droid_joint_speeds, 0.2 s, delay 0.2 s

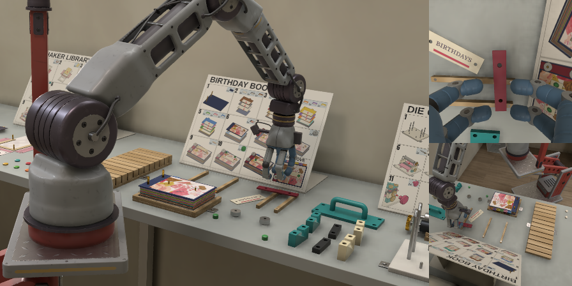R joints -36 49 83 0 47 -18, 816 381 52, 0 1 -100, 59 81 1, 32, tips 18 -28 132, 18 20 129, -18 20 129, -18 -20 129. Torso joints 403. Base. Camera 326 -1056 557, 20 94 -27, 98 -19 6

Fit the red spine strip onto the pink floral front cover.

[0.00, 0.07, 0.02, 0.00, -0.10, 0.00, 0.73, 0.000, 0.000, 0.000, 0.000, 0.010, 0.002, 0.000, 0.005, 0.002, 0.000, -0.010, 0.002, 0.000, 0.000, 0.000, 0.00]
